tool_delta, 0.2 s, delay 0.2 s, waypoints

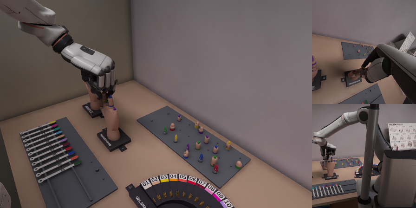R -178 362 624, 6 100 1, 100 -6 -1, 0, tips 22 52 175, 22 84 177, 10 63 90, -14 61 81, -31 59 73. Base. Camera 548, 1 54 84, 100 -2 0

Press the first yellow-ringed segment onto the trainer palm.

R498499520500500500501t506541480i508459480m500500499r500501499l501500500 B500500500
